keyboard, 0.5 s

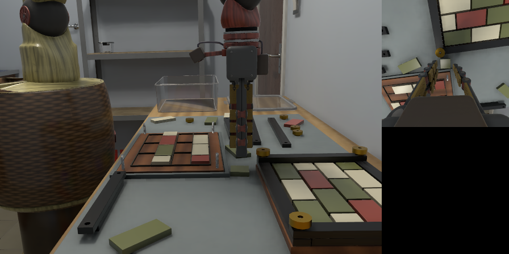R 91 191 643, 1 100 0, -13 0 -99, 44. Camera 268, -1 24 97, 100 3 0

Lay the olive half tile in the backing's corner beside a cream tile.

> f33
